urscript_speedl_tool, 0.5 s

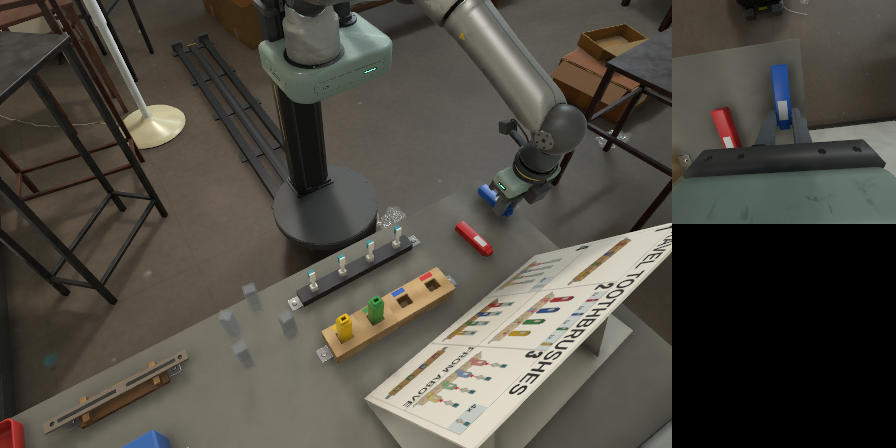R 303 660 555, -7 99 15, 89 0 46, 21. Camera 688, -4 78 62, 100 6 0

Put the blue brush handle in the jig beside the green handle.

speedl(in_tool([0.014, -0.039, -0.154, -0.01, -0.66, -0.01]), a=5)
rq_move(254)
